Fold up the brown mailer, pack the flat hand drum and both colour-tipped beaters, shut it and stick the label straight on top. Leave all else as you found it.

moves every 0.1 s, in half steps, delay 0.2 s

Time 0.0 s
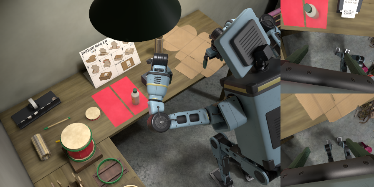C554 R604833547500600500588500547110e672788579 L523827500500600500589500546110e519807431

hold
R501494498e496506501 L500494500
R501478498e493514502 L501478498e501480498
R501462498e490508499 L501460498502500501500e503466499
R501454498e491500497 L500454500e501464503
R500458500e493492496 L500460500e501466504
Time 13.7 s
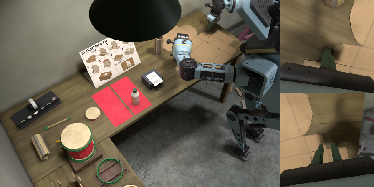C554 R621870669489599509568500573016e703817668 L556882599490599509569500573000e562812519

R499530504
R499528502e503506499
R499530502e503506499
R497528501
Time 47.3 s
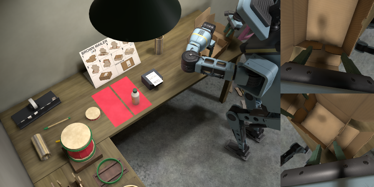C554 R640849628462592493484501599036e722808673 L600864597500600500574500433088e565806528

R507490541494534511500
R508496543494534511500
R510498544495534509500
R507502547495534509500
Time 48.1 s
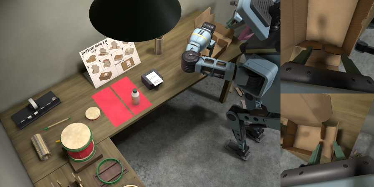C554 R644847647450586509535511593036e739809673 L600864597501600500574500433088e565806528

R508508549495536509500
R510508550494534511500
R509508548495532509500e523498495
R505504529496520505500
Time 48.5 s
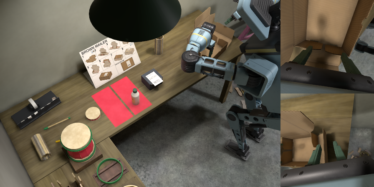C554 R646848657447583519557518580036e746810672 L600864597501600500574500433088e565806528

R499500508
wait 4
R498502499
hold
hold
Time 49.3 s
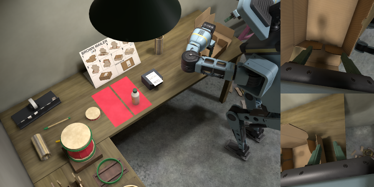C554 R647849662447581524565522573036e749810671 L600864597501600500574500433088e565806528

hold
R494532500499500502500
R489560496496500505525
R481554487489498509500
R474532476483498513540
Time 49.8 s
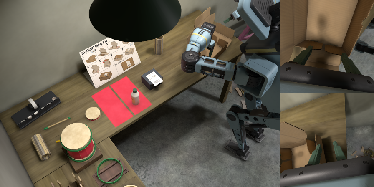C554 R646853662446581523565523573039e749811671 L600864597501600500574500433088e565806528

R468514464479500518500
R461502455475500523500
R454498448473500523500e485516501
R453502446476500521493
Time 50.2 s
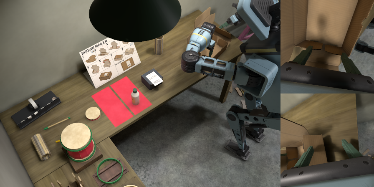C554 R640859656436576512561540569086e748817670 L600864597501600500574500433088e565806528

R451508445484500516500
R455514446494500506485
R461518455506498494500
R470524464518498483484
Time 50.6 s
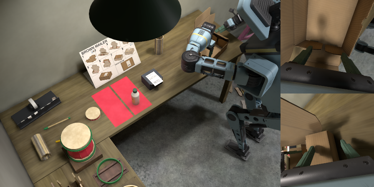C554 R630860644427568501554558561072e743822670 L600864597501600500574500433088e565806528

R479522476524500479500e420504500
R487520483527500476500e422494499
R492522491527500476500
R496524494527500476495
